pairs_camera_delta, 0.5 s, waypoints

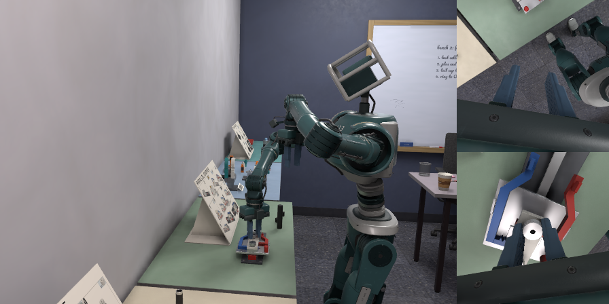R 100 323 1631, -1 98 19, 88 -9 46, 24. L 224 39 1465, -1 98 19, 80 -10 60, 36. Base. Camera 703, 1 -98 -19

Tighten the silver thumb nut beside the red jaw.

R: position x=-4 y=-1 z=+2 rotation rx=+0.2 ry=+3.4 rz=+1.2 grip=+15 | L: position x=-1 y=+0 z=+0
